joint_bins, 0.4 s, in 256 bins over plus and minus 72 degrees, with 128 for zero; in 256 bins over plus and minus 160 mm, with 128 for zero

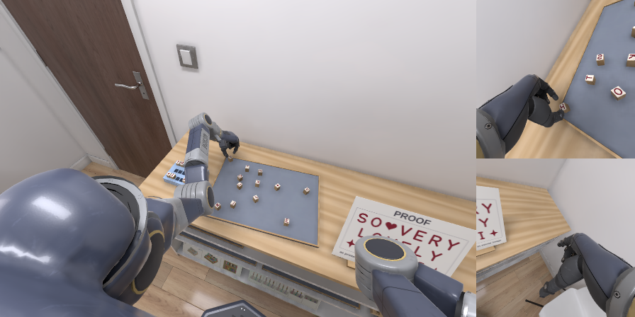R joints -13 59 71 127 -42 -99 -46, 334 -444 257, 0 0 -100, 68 -73 0, 72, tips 15 -12 123, 15 106 124, 6 44 75, -10 40 66, -22 39 60. L joints 24 47 16 45 21 -72 -63, 615 407 58, 0 0 -100, -92 38 0, 13, tips 15 -27 124, 15 -67 125, 7 -43 74, -10 -40 66, -22 -39 60. Torso joints 640. Base. Head 32 47. Camera 102 43 701, 58 36 -73, 53 -85 0

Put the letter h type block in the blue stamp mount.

128 128 128 128 128 128 128 190 128 128 128 128 128 128 128 128 128 128 128 128 128 128 128 128 128 128 128 128 128 128 34 128 128 128 128 128 128 128 128 128 128 128 128 128 128 128 128 128 128 128 128 128
